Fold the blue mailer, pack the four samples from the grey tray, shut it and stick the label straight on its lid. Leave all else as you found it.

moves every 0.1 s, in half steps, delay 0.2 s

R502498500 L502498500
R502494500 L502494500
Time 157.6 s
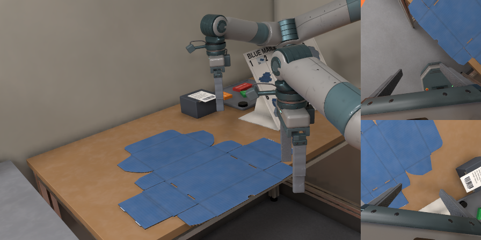C523 R516626583500600500506500600128e587580626 L546627458500600500505500600128e579577381

R502484500e497488496 L502486500e498488502
R502470500e497472496 L502472500e498474502
R502456500e497458496 L502456500e498458502
R502442500e495448497 L502442500e496450503
R504438499e495446497 L502436500e496446503
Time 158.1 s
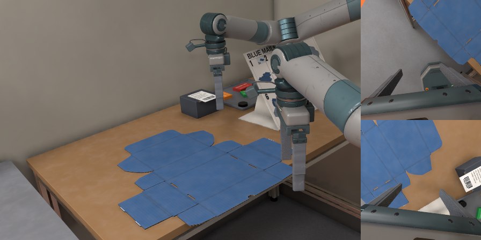C523 R516624583500600500505500600128e587578626 L546626458500600500505500600128e579575381

R502440500e495446497 L502440500e496446503
R502446500e497448496 L502446500e498448502
R502448500e497448494 L502448500e498450502
R502446500e497448494 L502446500e498448502
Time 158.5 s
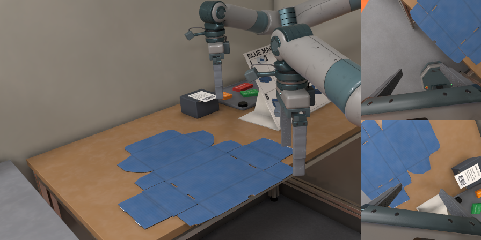C523 R516614583500600500505500600128e586569626 L546616458500600500505500600128e579566381

R502446500e497448496 L502446500e498448502
R502446500e497448496 L502446500e498448502
R502446500e497448496 L502448500e498450502
R502446500e497448496 L502446500e498450502
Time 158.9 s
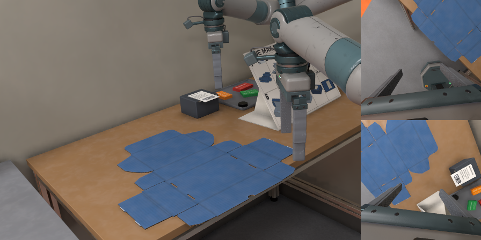C523 R516605583500600500505500600128e586560626 L546607458500600500505500600128e579557381

R502448500e497450496 L502448500e498452502
R504450499e497452496 L502450502e498452502
R504450499e497452496 L504450501e498452502
R504450499e497452496 L504452499e498452502
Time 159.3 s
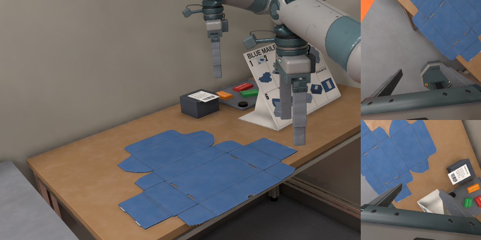C523 R516595583500600500505500600128e586549626 L546597457500600500505500600128e579546381

R502458500e497454494 L502458500e500456502
R502470500e499464494 L502470500e502466502
hold
hold
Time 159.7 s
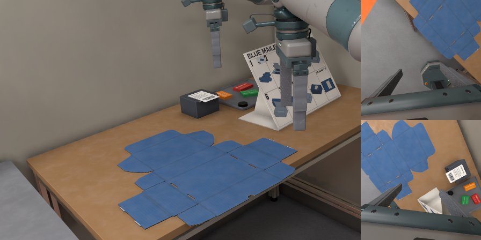C523 R516588583500600500505500600128e586543626 L546590458500600500505500600128e579539381

hold
hold
hold
hold
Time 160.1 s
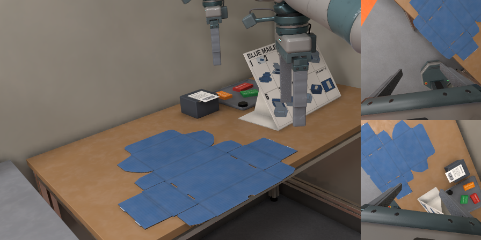C523 R516586583500600500505500600128e587541626 L546588458500600500505500600128e579537381

B501501499
B503506494
B508515486
B514525476
B519533468
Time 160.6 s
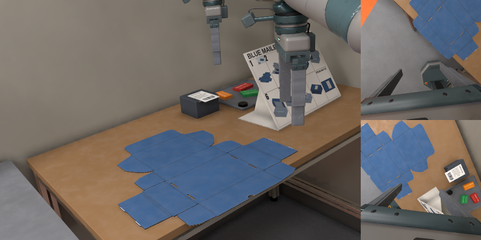C523 R517586584500600500507500600128e587541625 L545588458500600500507500600128e576537380

B524540460
B528547454
B532553448
L502498500 B534557444
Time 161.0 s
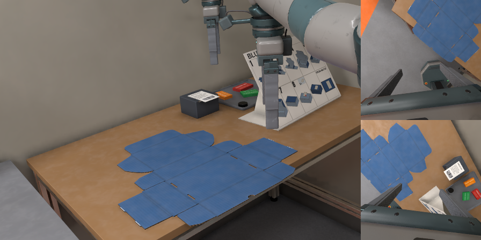C523 R515586585500600500516500599128e589541621 L532588457500600500516500599128e560537378

B536559440
B538561438
B538562438
B537561439
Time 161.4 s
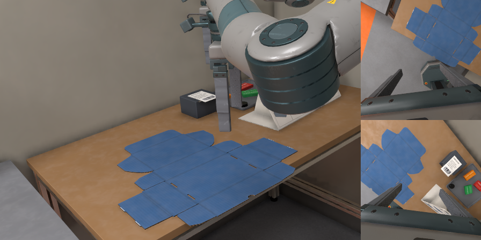C523 R515586589500600500534500594128e595541609 L507588460500600500534500594128e517537377

B536559441
B534555445
B530551450
B526544456
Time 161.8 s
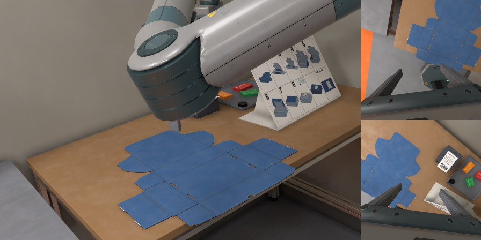C523 R514586592500600500549500587128e597541599 L485588466500600500549500587128e481537383

B522538462
B517529470
B512521479
B507512488
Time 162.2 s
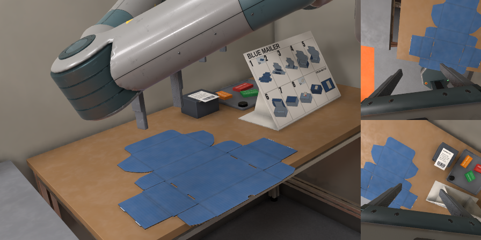C523 R514586594500600500558500581128e597541593 L473588472500600500558500581128e462537389

hold
hold
hold
hold
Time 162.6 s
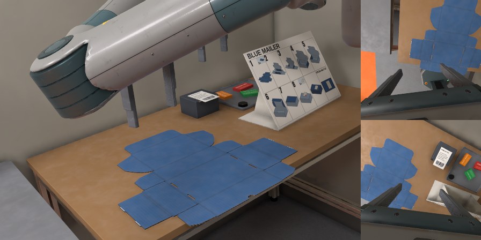C523 R515586595500600500561500580128e598541591 L470588474500600500561500580128e454537392

hold
hold
hold
hold
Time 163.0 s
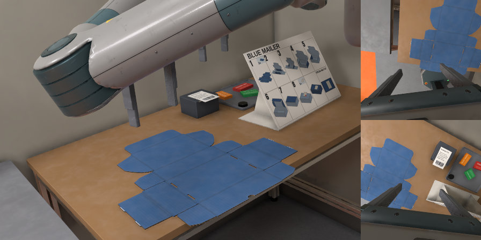C523 R515586595500600500561500580128e598541591 L470588474500600500560500580128e454537392

hold
hold
L504500499
L508504501502500498500
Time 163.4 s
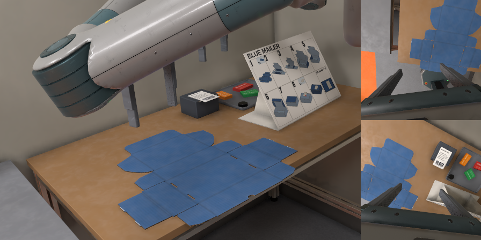C523 R515586595500600500561500580128e597541591 L470588474500600500560500580128e454537392

L517508504503500495500
L527512508505500491500
L538518511508500487500
L551522515510500482500e507516495
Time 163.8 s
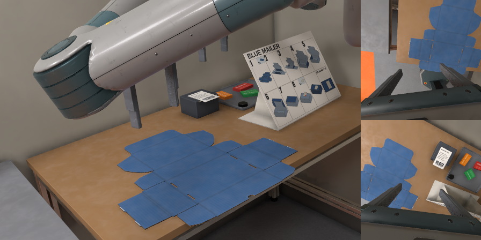C523 R515586595500600500561500580128e597541591 L472589475503600501560497580128e455538392

L561526517513500480500
L572528520515498476500
L582528524516498471500
L593526527517496467500e518536487
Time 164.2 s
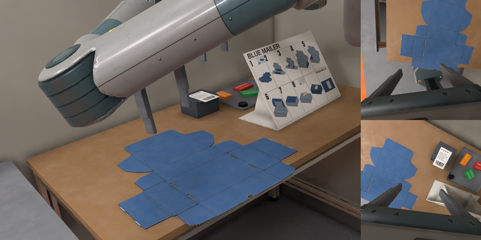C523 R515586595500600500561500580128e597540591 L481594478514599508559485579128e456542390

L603524529519496465500e520536485
L611520528521492461500e523538480
L619514529522490456500e529544478
L624504530521486452500e530548473
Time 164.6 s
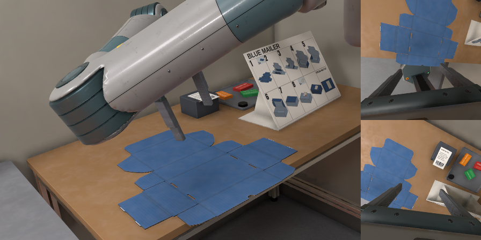C523 R515586595500600500561500580128e597540591 L498599483533593518552466578128e460549388

L626496530523484450500e534550473
L626486532522480446500e538552470
L624474532522478442500e543552465
L616464534522474440500e547550463
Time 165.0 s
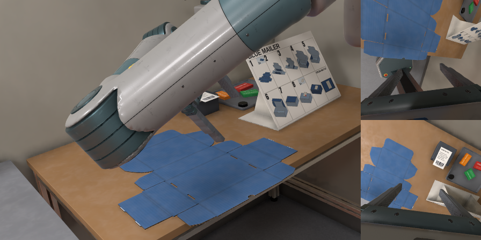C523 R515586595500600500561500580128e597541591 L517599487553579531535446577128e464555384

L608454533519470439500e551550460
L596448532519464437500e552550458
L582440533516460433500e556550455
L561438531512456432500e560546451
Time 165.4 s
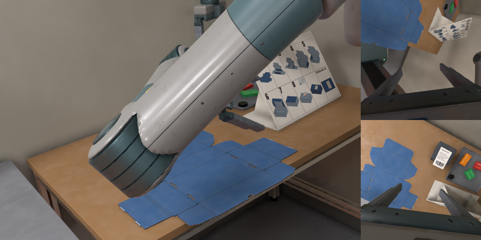C523 R515586595500600500561500580128e597540591 L538592494571549551496430571128e474565376

L541438530510454430500e563544450
L520440527506450430500e565540448
L499446522499446427500e563534448
L472448518490444421500e553520448
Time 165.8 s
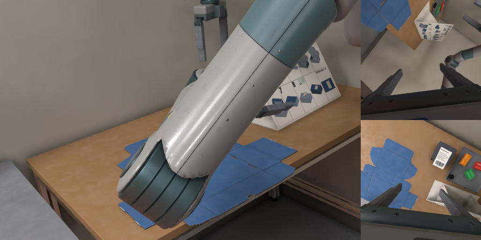C523 R515586595500600500561500580128e597540591 L546583499569520570456435562128e481571370

L446450518481448414500e532506459
L425454525476454408500e511498478
L412460537472458403500
L406472548469458399500
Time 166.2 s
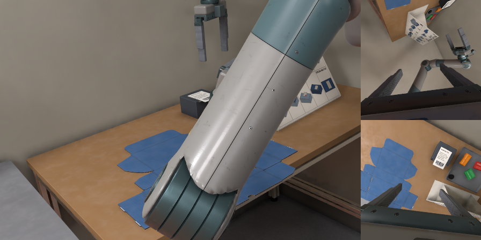C523 R515586595500600500561500580128e597540591 L539573503544496590412478542128e490574360

L403490557467458396500
L405514556465458396500
L414536551461458397500
L427558539457458399500e478502554
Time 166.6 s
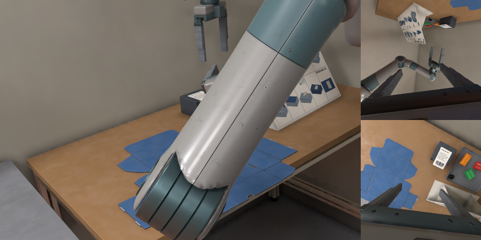C523 R515586595500600500561500580128e597541591 L522571513517496598410541517128e486574365

L441578527454458404500e476500554
L458594514452458410500e476498556
L474602500449458416500e474496554
L490606485446460423500e474494554
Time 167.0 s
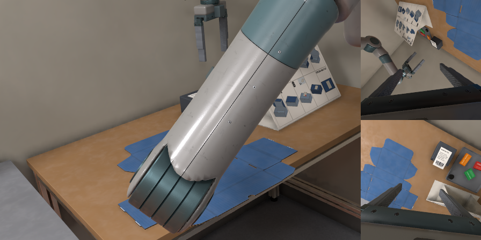C523 R515586595500600500561500580128e597541591 L512581518498516599443581486128e484574371

L502608469445462429500e473490552
L514604456444464435500e475488552
L522600444443464444500e475488550
L529590433442466450500e477488550
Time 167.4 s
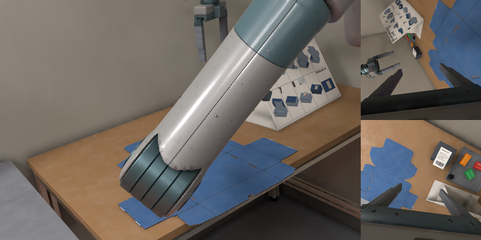C523 R515586595500600500561500580128e597541591 L510602515491552585497585447128e479573382

L531580425441468458500e479488550
L534568416442472464500e478486546
L534556412445474470500e480484543
L531546411448476477500e482484541
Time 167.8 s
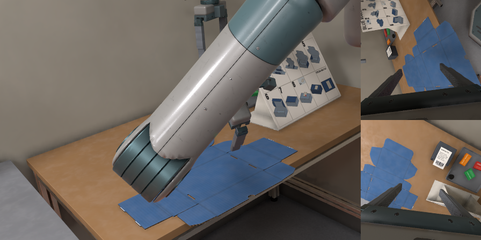C523 R515586595500600500561500580128e597541591 L514615504494577564528563427128e477572387

L527536411451478481500e483484539
L522526414454480487500e485486537
L518516418456484490500e487488534
L515510425461486494500e489488532
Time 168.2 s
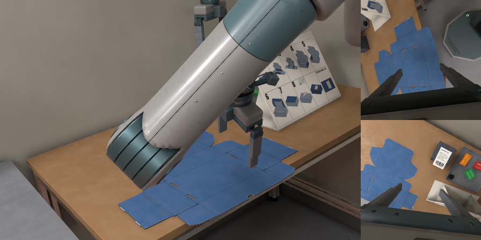C523 R515586595500600500561500580128e597541591 L520624487499594534548530417128e473569395

L512506432465488495500e490488528
L509502440469490498500e491490524
L507498448474492500500e493492521
L504496457478494499500e495494519
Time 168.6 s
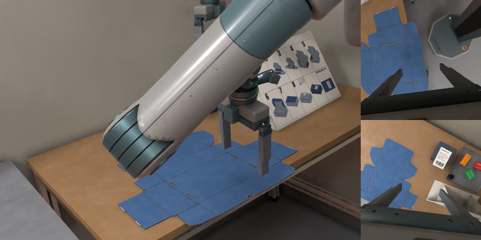C523 R515586595500600500561500580128e597541591 L522626475500599513555510417128e472568399

L503496467484496500500e494494515
L502496475488496500500
hold
hold
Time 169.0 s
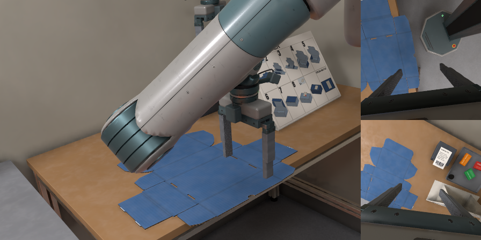C523 R515586595500600500561500580128e597541591 L522625469500600502557502418128e471567401

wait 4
L501498496
hold
hold
hold
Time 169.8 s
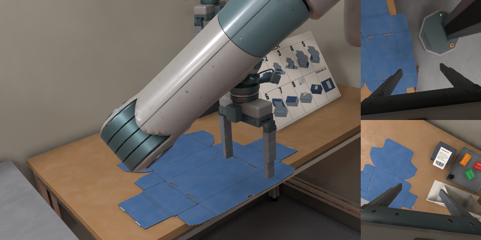C523 R515586595500600500561500580128e597541591 L522625468500600500558500419128e471567401

R498526462503504504494e506500501 L502510498500500500480
R496556428507510507488e515502504 L502524498500500500460
R497580399509514509500e515522494 L501534496
R497582393509514509494e505542481 L501534496500500500460
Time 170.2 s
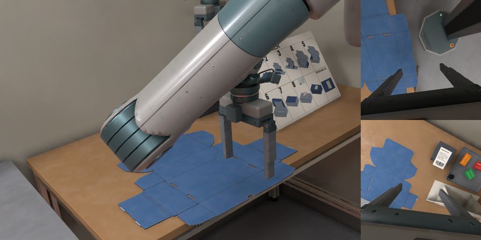C523 R515588592499600501561500579116e599541591 L522626468500600500558500419128e471567401

R496582391507514509500 L500534498
R494584392507514509494 L500534498
R495586394507514509500 L500534498500502500460
R495584394509514509494 L502534498500502502460
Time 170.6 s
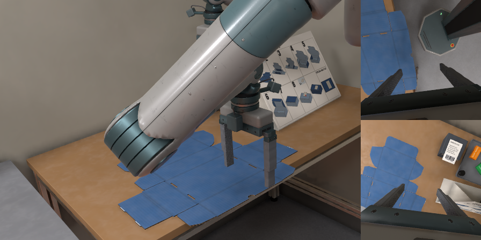C523 R514601577495600506567498574110e600546588 L522631468500600500558500419120e473568400

R495584394509512509500 L502534498500500502460
R495582394510514511494 L502534498502500500460
R497582393508514511500 L500534498500500500469
R497582393508514511500 L502534498500500500489
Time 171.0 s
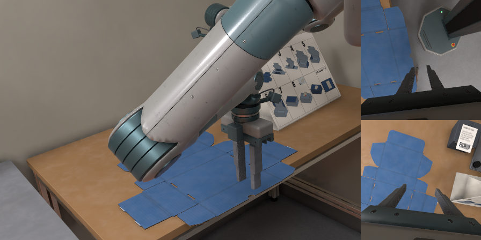C523 R512618556490599513574498567092e597562578 L522638468500600500558500418025e475570398

R495584396509512509500e480566430 L502536500
R496590402509512509500e479562428 L502534498
R496600416507510507500e486558429 L500534500
R498602432505506505503e495552436 L500532498
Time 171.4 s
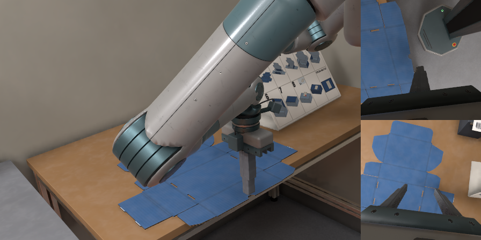C523 R511633538486597519579499561092e594574566 L522645468500600499558499418000e476572397

R500576458e498534456 L502522500
R501538480500500502495
hold
L502500500
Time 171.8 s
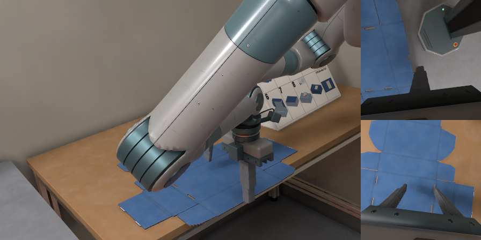C523 R510649527485596523582499558092e593580557 L522650467500600500558500418000e477574397

hold
hold
hold
hold
